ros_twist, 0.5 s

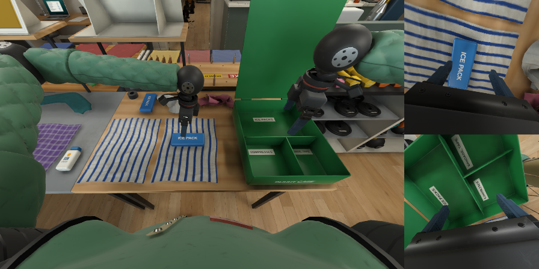R 459 -298 183, 0 0 -100, -97 25 0, 110. L 517 75 77, -2 19 -98, 100 0 -3, 86. Base. Head 0 52. Camera 135 -2 510, 61 0 -79, 0 -100 0

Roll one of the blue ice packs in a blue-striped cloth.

right_twist: {linear: {x: 0.000, y: -0.001, z: 0.000}, angular: {x: 0.00, y: 0.00, z: 0.00}}
right_gripper: {position: 0.110}
left_twist: {linear: {x: 0.038, y: 0.039, z: 0.003}, angular: {x: -0.09, y: -0.04, z: 0.00}}
left_gripper: {position: 0.086}
cmd_vel: {linear: {x: 0.000, y: 0.000}, angular: {z: 0.000}}
head: {pan: 0.00, tilt: 0.00}
